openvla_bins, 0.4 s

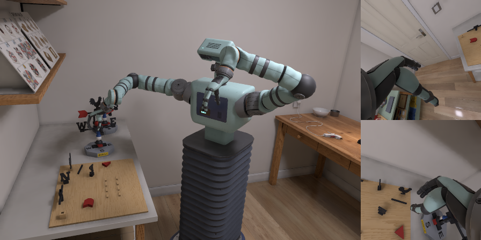R -451 44 1459, -11 99 13, -97 -13 20, 29, tips 12 18 105, 17 60 106, 4 60 105. L 118 -54 1052, -4 94 35, 62 -25 74, 81, tips 13 10 103, 18 -89 104, 3 -90 105. Base. Camera 807, 4 -94 -34

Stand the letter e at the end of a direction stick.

124 174 108 130 121 122 92 128 128 128 128 128 128 128 128 128 127 129 127 128 128 128 255 128 128 128 128 128 128 128 128 128 128 128 128
